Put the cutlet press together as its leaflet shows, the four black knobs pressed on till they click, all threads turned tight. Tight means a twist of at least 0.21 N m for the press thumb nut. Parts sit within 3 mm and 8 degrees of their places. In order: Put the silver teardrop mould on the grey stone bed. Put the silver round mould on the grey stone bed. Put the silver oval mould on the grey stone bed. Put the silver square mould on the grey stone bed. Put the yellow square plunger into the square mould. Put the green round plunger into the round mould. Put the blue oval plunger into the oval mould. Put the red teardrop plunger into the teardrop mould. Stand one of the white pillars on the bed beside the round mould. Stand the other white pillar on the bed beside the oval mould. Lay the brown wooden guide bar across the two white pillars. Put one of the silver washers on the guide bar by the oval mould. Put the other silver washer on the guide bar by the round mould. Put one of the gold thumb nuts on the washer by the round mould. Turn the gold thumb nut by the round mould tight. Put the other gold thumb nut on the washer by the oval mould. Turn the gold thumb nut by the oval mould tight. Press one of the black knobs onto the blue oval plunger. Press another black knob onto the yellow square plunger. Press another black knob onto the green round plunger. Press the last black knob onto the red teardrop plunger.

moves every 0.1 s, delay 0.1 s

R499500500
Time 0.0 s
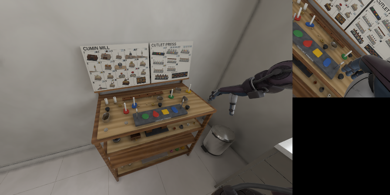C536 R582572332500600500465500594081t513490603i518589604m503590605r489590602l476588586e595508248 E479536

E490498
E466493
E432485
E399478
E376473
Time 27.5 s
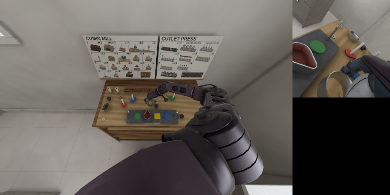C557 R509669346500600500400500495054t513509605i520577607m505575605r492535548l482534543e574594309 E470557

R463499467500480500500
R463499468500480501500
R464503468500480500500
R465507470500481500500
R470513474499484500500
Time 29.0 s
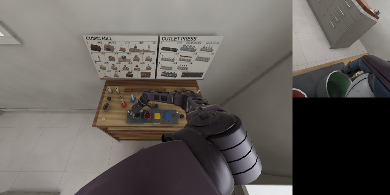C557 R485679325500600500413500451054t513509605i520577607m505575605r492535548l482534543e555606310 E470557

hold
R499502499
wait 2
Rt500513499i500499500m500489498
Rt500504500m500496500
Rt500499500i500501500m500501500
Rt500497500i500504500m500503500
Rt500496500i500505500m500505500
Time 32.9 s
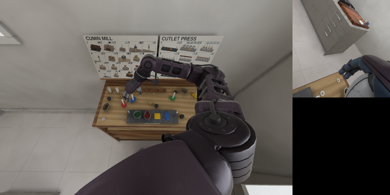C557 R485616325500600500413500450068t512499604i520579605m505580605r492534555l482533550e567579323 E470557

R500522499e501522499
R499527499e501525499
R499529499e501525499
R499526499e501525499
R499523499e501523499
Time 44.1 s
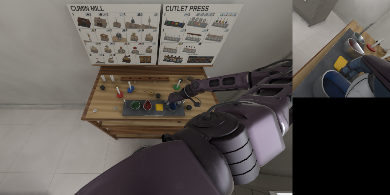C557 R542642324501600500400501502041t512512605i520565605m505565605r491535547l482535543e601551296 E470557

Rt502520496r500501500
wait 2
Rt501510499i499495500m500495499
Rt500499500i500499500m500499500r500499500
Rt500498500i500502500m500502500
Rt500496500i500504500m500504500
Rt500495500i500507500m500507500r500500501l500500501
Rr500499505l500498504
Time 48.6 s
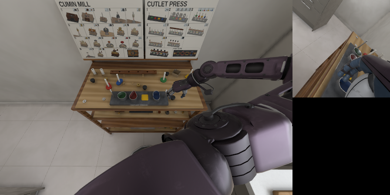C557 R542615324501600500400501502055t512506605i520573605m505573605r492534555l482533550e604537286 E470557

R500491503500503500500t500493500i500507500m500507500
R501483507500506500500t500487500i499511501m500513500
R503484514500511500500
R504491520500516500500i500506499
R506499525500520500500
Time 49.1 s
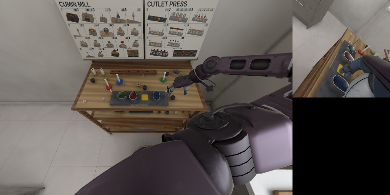C557 R543610328501600500401501512078t512494604i520584606m505585606r492534555l482533550e604535285 E470557

R506504527500521500500
R506507527500521500500i500503499
R506508526501520500500
R506508526501520500500
R506508526501521500500
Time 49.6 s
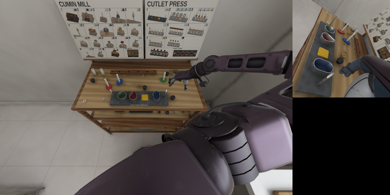C557 R547613342500600499412500548079t512493604i520583606m505586605r492534555l482533550e602535288 E470557

R505507526500521500500
R506507526500521500500
R506508526501521500500
R506508526501521499500
R506508526501521499500
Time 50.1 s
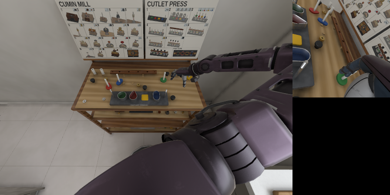C557 R551617355500600499435501576079t512493604i520583606m505586605r492534555l482533550e599535295 E470557

R506507525500521500500
R506507525500521500500
R506507526501521500500
R506508526501521500500
R506508526501521500500
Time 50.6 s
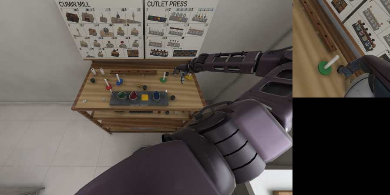C557 R554621368500600499465500594079t512493604i520583606m505586605r492534555l482533550e599546299 E470557

R507507526500521499500
R506507526500521499500
R506508526500521499500
R506508525501521500500
R507508525501521500500
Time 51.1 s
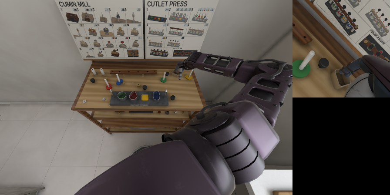C557 R558625380500600499496501600079t512493604i520583606m505586605r492534555l482533550e596559303 E470557

R506507525501521499500
R506508526500521499500
R506508526500520499500
R506508526500520500500
R506509525501520499500
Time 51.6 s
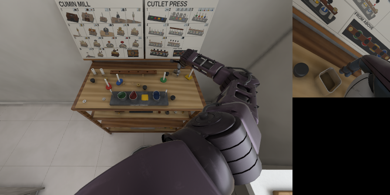C557 R562629394500600499534501594079t512493604i520583606m505586605r492534555l482533550e584576311 E470557

R506513525501521499500
R505518523500519499500
R503522517500514500500
R501522510501509499500
R501515504501504499500
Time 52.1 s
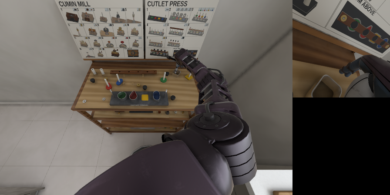C557 R564638404500600499559501581079t512493604i520583606m505586605r492534555l482533550e569584319 E470557

R500506500
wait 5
R500499499
hold
hold
hold
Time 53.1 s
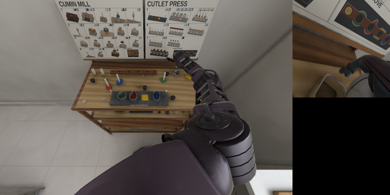C557 R565640405500600500559500581079t512493604i520583606m505586605r492534555l482533550e567585320 E470557

R500505499t500506500i500500499m500495500
R500512499i500500499
R500517499i500500499
R500515499t500504500i501502499m500495500
R500510499t500505500i501503498m500495500
Rt500506500i501507498m500495500
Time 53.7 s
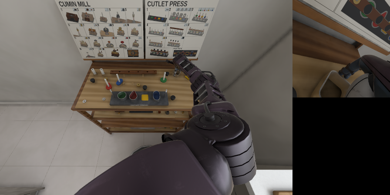C557 R565645405500600500559500581068t512499604i519579607m505580605r492534555l482533550e565587320 E470557

Rt500505500i500508498m500495500
Rt500505500m500495500
Rt500505500m500495500
Rt500505500m500495500
Rt500501500m500499500
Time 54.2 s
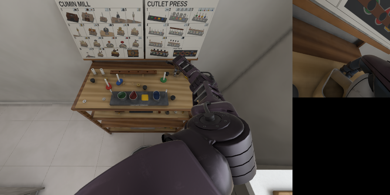C557 R565647405500600500559500581061t512506604i520586605m505573605r492534555l482533550e564587320 E470557

Rt500508500i500497501m500496499r500500499l500500499
Rt501515499i500493502m500493499r500500497l500500498
Rt501519498i500491502m500491498l501500498
Rm500490498l501501498
R499493498i500495501m500487498r500500498l501501498
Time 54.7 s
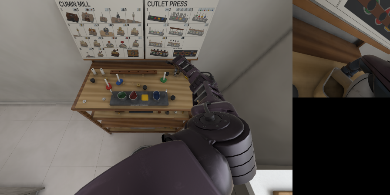C557 R565647405500600500559500581053t513511604i520579607m505574605r492534552l482533548e564587320 E470557

R499483498t500516498m500484498r500500498
R498473497500499501500i500497500r500500498l500500498
R496466496t499516498r500500498l500500498
R493462493500498500500
R489461489500497500500t499517497r500500498l500500498
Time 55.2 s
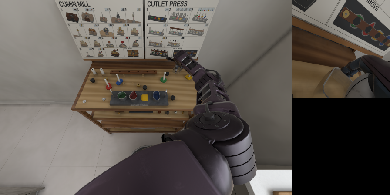C557 R564634404500600500558500581052t513510605i520576607m505573606r492534550l482534545e570583319 E470557

R483465483500495500500e521485494
R477469478500494500500e520485493
R471474473500492500500e520482493
R467480469500491500500r500501499l500501499e519478494
R464488466499490500500e516477496
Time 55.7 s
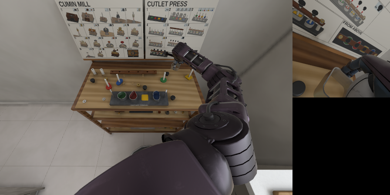C557 R552620393500600501549499587052t513511604i520576607m505574606r492534548l482534544e580575315 E470557

R462495464499490501500e511482497
R460501462499489501500e507488498
R458505461499489501500r499501499l500501500e502494500
R457508460499489500500e499494503
R456509460499488500500e493491508
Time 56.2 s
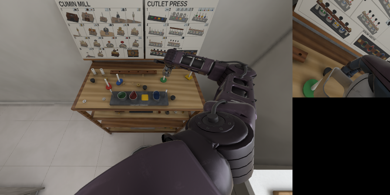C557 R533621375500600501533499595052t513511604i520576607m505574606r491536547l482535543e583569315 E470557

R456511460500488500500e491487511
R456511460499488501500e485484515
R456512460499488501500e479485518
R457512460499488501500e473485520
R459515461500489500500e469488521
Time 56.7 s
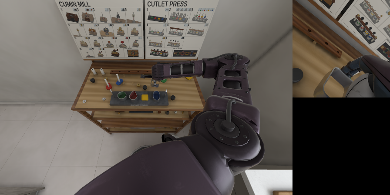C557 R515626358500600500515500599052t513511604i520576607m505574606r491536547l481535543e577564321 E470557

R462519464500490500500e463491521
R469523470499492500500e464498517
R479524480499494500500t498516498e473503511
R489518489
R496509495
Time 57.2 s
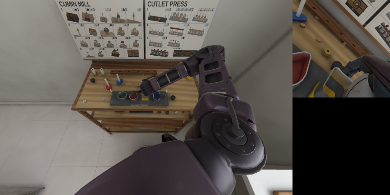C557 R500636344500600500501500600052t513510604i520576607m505574606r491536547l481535543e561562330 E470557

hold
hold
hold
R500504499
R500509498499499501500
R500512498
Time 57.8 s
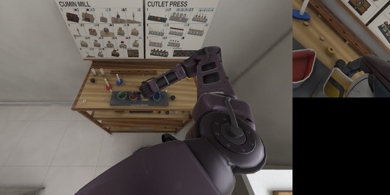C557 R500639343500600500501500600052t512510604i520576607m505574606r491536547l481535543e559564330 E470557

R500510499t501517498m500485497
R500506499
hold
hold
hold
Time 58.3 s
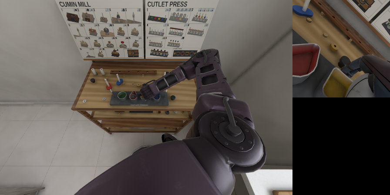C557 R500642343499600499500501600052t512510605i520576607m505573605r491536547l481535543e559565330 E470557

Rt500509499m500493499
Rt500501500m500500501
Rt500498500i500502500m500502500
Rt500497500i500503500m500503500
Ri500499500
Ri500495500m500502500
Ri500492499
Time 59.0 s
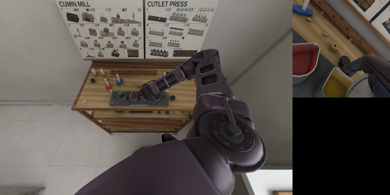C557 R500642343499600499500501600057t512506604i520575607m506576605r491536547l481535543e559565330 E470557

Rt500495500i500496499m500502500r500500501l500500501
R499496499t500495500m500501500
R499488499t500495500i500499499
R499481498t500498500r500499501
R500478498
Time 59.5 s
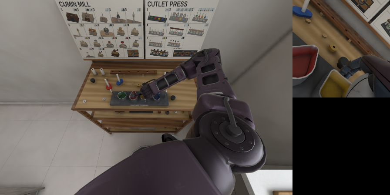C557 R500640343499600499500501600061t512501605i520572606m506578605r491536548l481535544e560565330 E470557

R500483499
Ri500501500r500500502l500500501
Ri500504500r500498503l501498503
R499500499i500505500r500499505l500499503
Ri500505500l501497503
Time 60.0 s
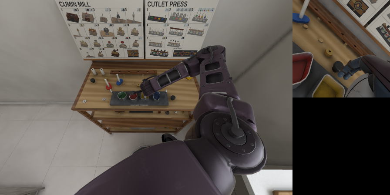C557 R500634343499600499500501600063t512501605i520574606m506578605r491533551l482534546e562562329 E470557

Rt501500500r500501503l501499503
Rr500500502
R502495500t501512500i500489500m500488500r500500502l500500502e501493500
R506486503t500512500i500489500e509490497
R515480509t500508500i500495500m500493500l500500501e522486492
R528479516501498500500t500505499i500499499m500498499e535485484
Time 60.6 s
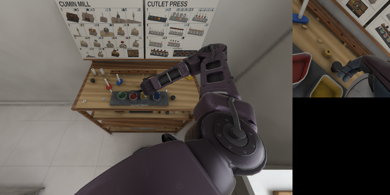C557 R502631344499600499500501600045t513510605i520568606m506568606r491534555l482533550e565558328 E470557

R540483522t500502500i500498500m500499500e546487476
R546487525500497500500t500504500i500496500m500496500
R549491527500497499500t500499500i500499500m499500500
R548493528t500507499i500496499m500496499r500500499l500500499
R548494528501498500500t500499500i500500499m500501500r501500500l501500500
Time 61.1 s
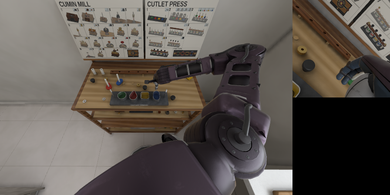C557 R519625355499600499496501600039t513514604i520566605m505565605r491534555l482533550e582555318 E470557

R549494528500497500500i500501500
R549494528501497500500i500502501l500500501
R549494528501497500500
R549494529501497499500r499500500
R549494529
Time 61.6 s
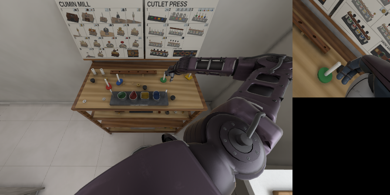C557 R546622370499600499491500600041t513513604i520566606m505566605r492534555l482533550e596555303 E470557

R548494528500498499500
R549495528500497500500
R548495528501497500500
R549495528501497499500
R547499527501497499500
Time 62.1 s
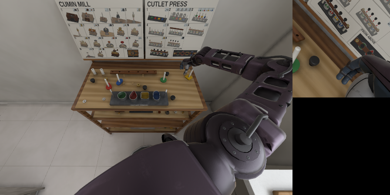C557 R570619384499600500487500599041t513513604i520566606m505566605r491533555l482533550e597555302 E470557

R545504526500497499500
R538509523501498499500
R526514516e484503520
R513514508
R504507502
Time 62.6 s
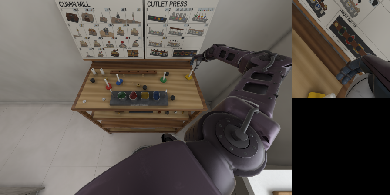C557 R589624395499600500483500599041t513513604i520566606m505566605r491533555l482533550e590556310 E470557

hold
hold
hold
hold
hold
R498499498
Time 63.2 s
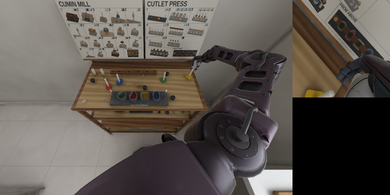C557 R589625395500600500483500599041t513513604i520566606m505566605r491533555l482533550e590556311 E470557

R497499498
hold
hold
hold
R499507500500499500500t500505500i500494500m500495500
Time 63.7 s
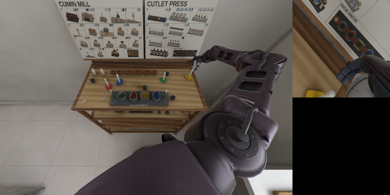C557 R589625395500600500483500599041t513513604i520566606m505566605r491533555l482533550e590556311 E470557

R500516500
R500524501t500505500i500494500m500495500
R500526500t500504500i500494500m500495500
R499525499t500504500i500494500m500495500
R499522498t500504500i500493500m500495500
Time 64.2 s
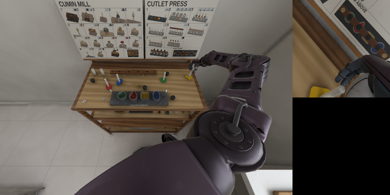C557 R589635396500600500482500598026t513519605i520557606m505558605r491533555l482533550e585562314 E470557

R499513498t500504500i500493500m500495500
Rt500505500i500493500m500495500
Rt500505500i500493500m500495500
Rt500505500i500493500m500495500
Rt500505500i500493499m500495500
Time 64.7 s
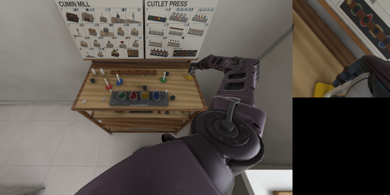C557 R589639396500600500483500598011t513526605i520547606m505551605r491533555l482533550e584564315 E470557

Rt500505500m500495500
Rt499500500i500497499m500494500
Rm500494500
Rt500506498i499497499m500498498l501500499
Rt501510497r500500498l501500498
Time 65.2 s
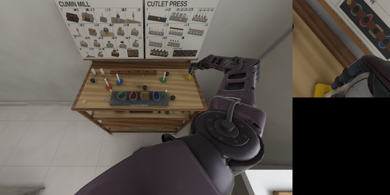C557 R589639396500600500483500598006t512526605i521543605m506545606r491533555l482533550e584564315 E470557

Rt501509498
R497493498i499497499m499498499r500500497l500500498
R495483497500499500500t501506499m499496499l500500498
R488475492500497500500
R477474485500493500500
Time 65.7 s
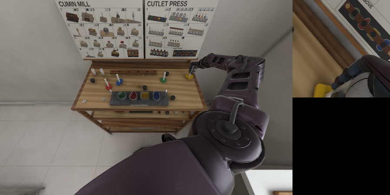C557 R588634395500600500481500598004t513528605i520543606m505547606r491533552l482533547e587560313 E470557

R465477478500490500500r500501499l500501499
R456482474500488500500t501507498i499496499r500501498
R451487471500486500500t501508498m500496498l500501498
R448490469500485500500r500501498
R447491469499484501500
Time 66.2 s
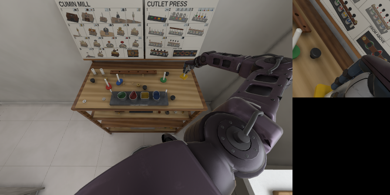C557 R568626383500600501462499592004t513529605i521543606m505547606r492534550l482534545e596556304 E470557

R446492468499484501500i498496498
R447492468499484500500
R447493468500484500500
R447493469499484500500
R447493469499484501500
